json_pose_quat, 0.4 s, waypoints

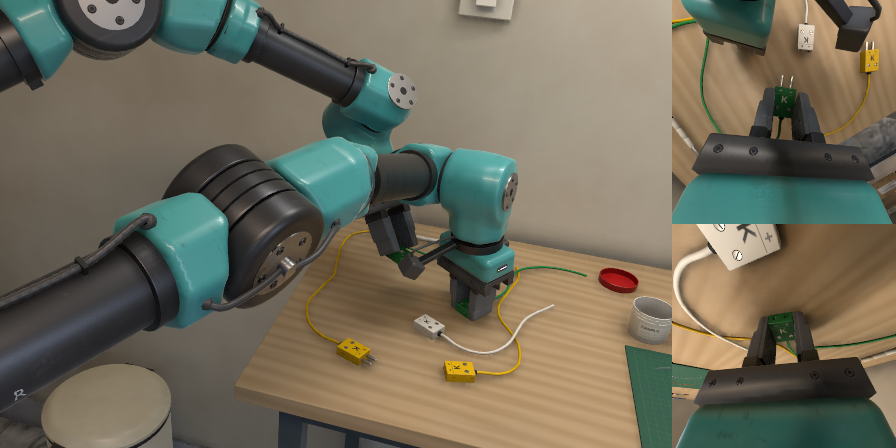R 861 -3 14, 13 0 -99, -2 100 0, 25. L 795 96 77, 4 -60 -80, -100 -6 0, 24. Camera 247 -541 537, 50 73 -46, 84 -54 6
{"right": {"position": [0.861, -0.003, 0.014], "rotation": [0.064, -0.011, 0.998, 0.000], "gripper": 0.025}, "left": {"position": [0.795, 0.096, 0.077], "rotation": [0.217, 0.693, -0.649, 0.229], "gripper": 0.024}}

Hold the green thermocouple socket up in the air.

{"right": {"position": [0.861, -0.003, 0.025], "rotation": [0.064, 0.044, 0.997, -0.003], "gripper": 0.012}, "left": {"rotation": [0.217, 0.693, -0.648, 0.230], "gripper": 0.012}}
